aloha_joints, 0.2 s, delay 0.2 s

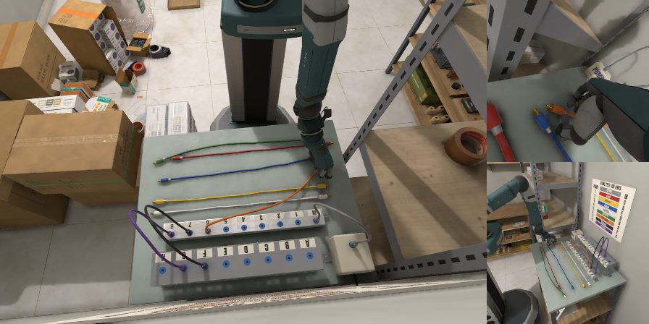R joints -23 58 117 -34 -4, 514 206 8, 6 -2 -100, 90 44 4, 10, tips 18 29 107, 18 65 108, 6 43 74. Torso joints 707. Base. Camera 884 -10 827, -44 -3 -90, -1 100 -3
[-0.401, 1.004, 2.041, -0.590, -0.074, 0.10, 0.018, 0.029, 0.107, 0.018, 0.065, 0.108, 0.006, 0.043, 0.074, 0.707, 0.000, 0.000, 0.000]

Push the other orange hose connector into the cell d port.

[-0.402, 1.045, 2.016, -0.607, -0.073, 0.10, 0.018, 0.029, 0.107, 0.018, 0.065, 0.108, 0.006, 0.043, 0.074, 0.707, 0.000, 0.000, 0.000]
